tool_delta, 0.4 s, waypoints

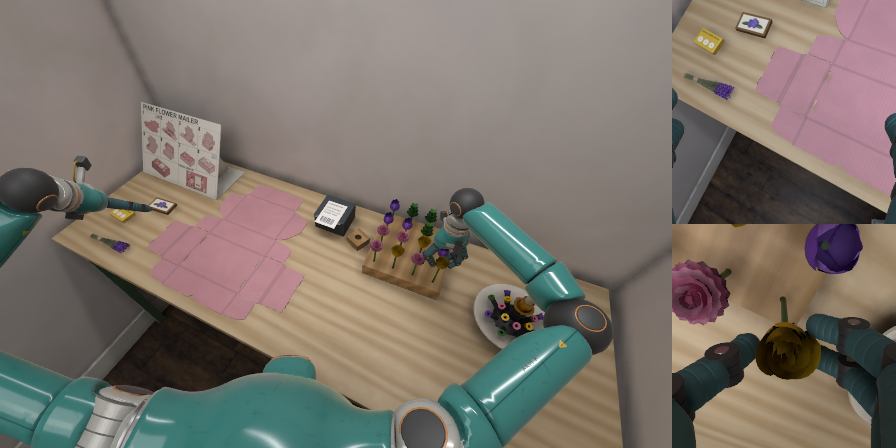R 285 738 477, 0 100 -1, 99 0 11, 29, tips 0 -24 145, 12 22 147, -12 24 147. L -538 512 502, -18 77 62, 97 23 -1, 126, tips 0 75 145, 12 -74 147, -12 -74 147. Base. Camera 898, -1 76 64, 100 2 0

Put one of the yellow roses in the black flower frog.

R496519421498493509484t500503499i500496499m500497499 L500500500 B500500500
